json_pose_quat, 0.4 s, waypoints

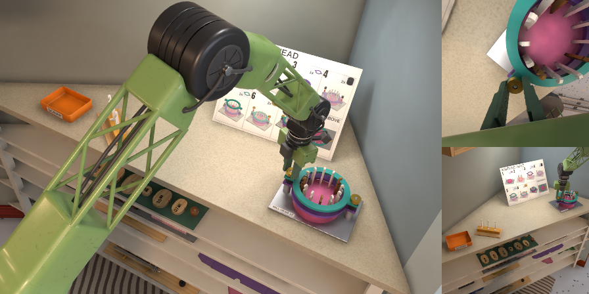R 937 -91 85, 0 0 -100, -32 -95 0, 26. Camera 143 -464 1004, 56 45 -70, 66 -75 5
{"arm": {"position": [0.937, -0.091, 0.085], "rotation": [0.001, -0.987, 0.164, 0.001], "gripper": 0.026}}

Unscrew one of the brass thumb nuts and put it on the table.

{"arm": {"position": [0.938, -0.092, 0.086], "rotation": [0.001, -0.986, 0.165, 0.001], "gripper": 0.041}}
